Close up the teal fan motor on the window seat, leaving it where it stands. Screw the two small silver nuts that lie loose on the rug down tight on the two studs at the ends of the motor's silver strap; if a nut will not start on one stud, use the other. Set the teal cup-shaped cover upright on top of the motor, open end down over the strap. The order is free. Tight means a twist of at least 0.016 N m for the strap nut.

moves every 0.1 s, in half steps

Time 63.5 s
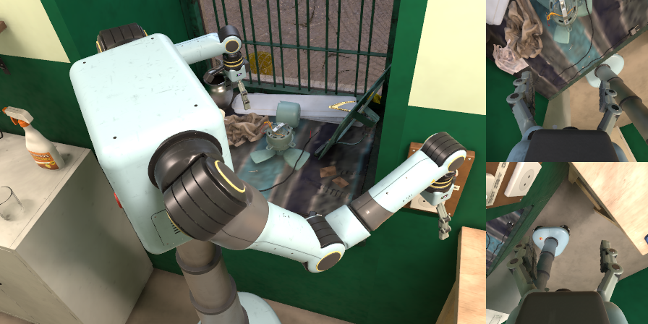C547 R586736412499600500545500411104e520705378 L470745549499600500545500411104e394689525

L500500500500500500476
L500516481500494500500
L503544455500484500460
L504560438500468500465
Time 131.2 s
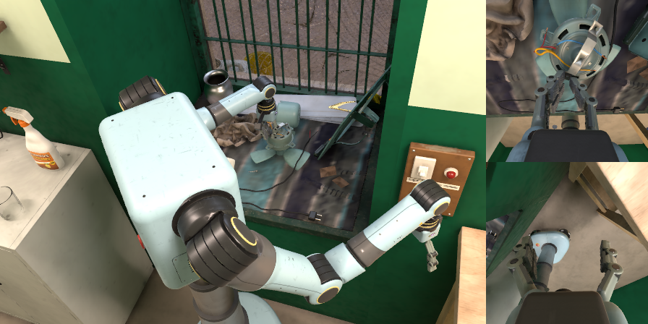C547 R587774412499600500545500411104e520743379 L492802560500600500589499454010e426742514

L496498501501560502500
L498498501503518501506
L501498497500464500500
L503500497499424498500
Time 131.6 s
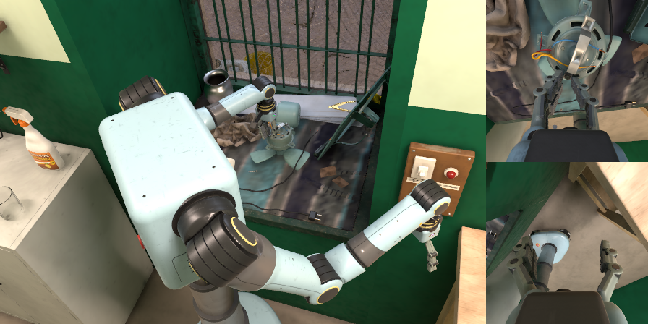C547 R587774412499600500545500411104e520743379 L491802560500600500589500454016e426742515

L508500498499404498500
L508500498500406500500
L506498498500440500500
L502498499500476500493
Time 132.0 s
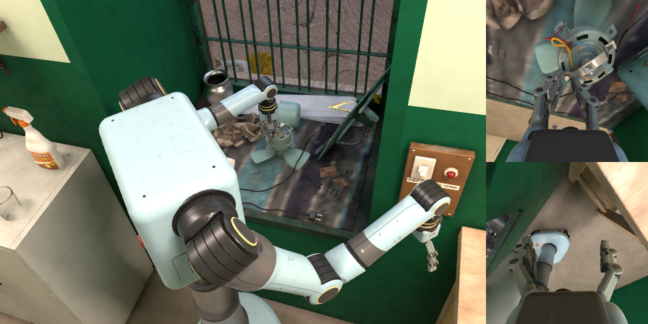C547 R587774412499600500545500411104e520743379 L493802560500600500600500505016e428742514

hold
L497500499500508500500
L496500499500542500500
L494500500500576500500
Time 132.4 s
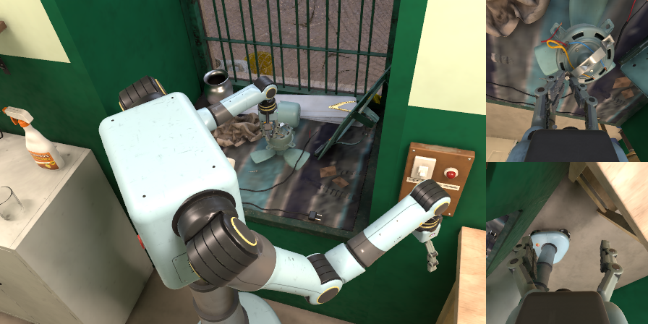C547 R587774412499600500545500411104e520743379 L492802560500600500599500487010e427742514

L492500500500594500500
L492500502501592502500
L496500501501560502500
L498500501500518500506
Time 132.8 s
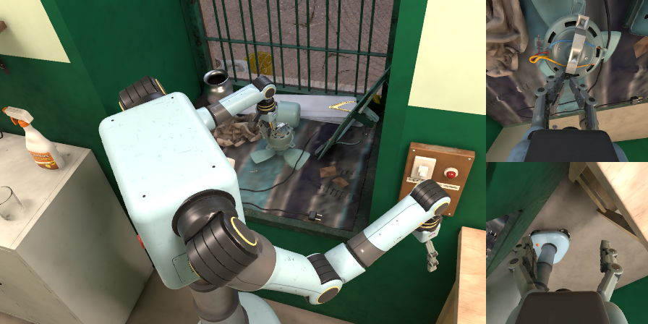C547 R587774412499600500545500411104e520743379 L491802560500600500579500439010e426742515

L501500497500464500500
L505500496500424500500
L510498497500404500500
L506498498499406498500
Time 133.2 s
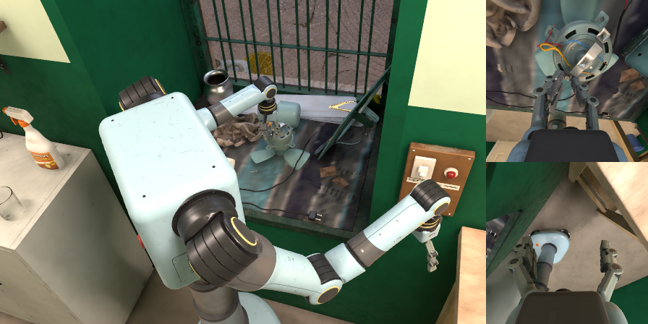C547 R587774412499600500545500411104e520743379 L493802560500600500599500488016e427742514

L502498499499440498500
L500500500500476500493
hold
L499500498500508500500
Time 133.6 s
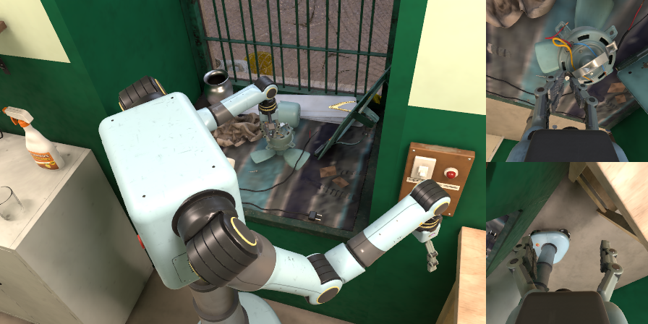C547 R587774412499600500545500411104e520743379 L493802560500600500600500506011e428742514

L497500499500542500500
L494500500500576500500
L492500500500596500497
L492500502501592502500
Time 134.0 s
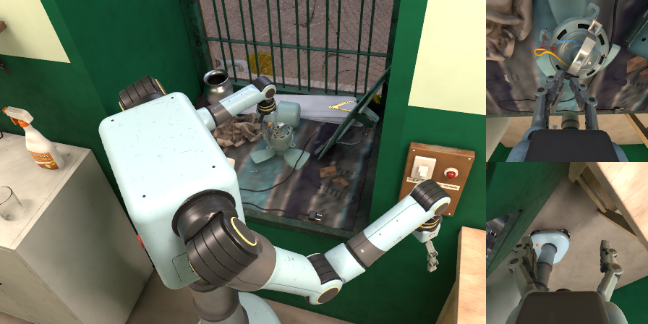C547 R587774412499600500545500411104e520743379 L492802560500600500589500454010e427742514

L496498501501560502500
L498498501500516500505
L501498497500464500500
L505500496500424500500
